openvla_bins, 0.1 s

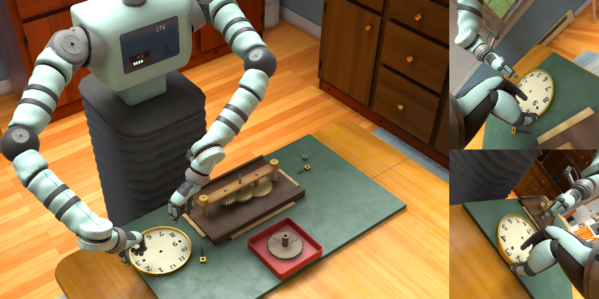R -236 283 1558, 4 77 64, 71 -47 53, 19, tips 13 17 105, 13 62 106, 6 36 62. L -116 181 1629, 3 77 64, 73 -46 51, 19, tips 13 -17 105, 13 -62 106, 5 -36 63. Base. Camera 1264, -3 -77 -63

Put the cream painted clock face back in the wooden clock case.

128 128 128 128 128 128 60 128 128 128 128 128 128 128 128 128 128 133 132 128 127 128 62 128 128 128 128 128 128 128 128 128 128 128 128
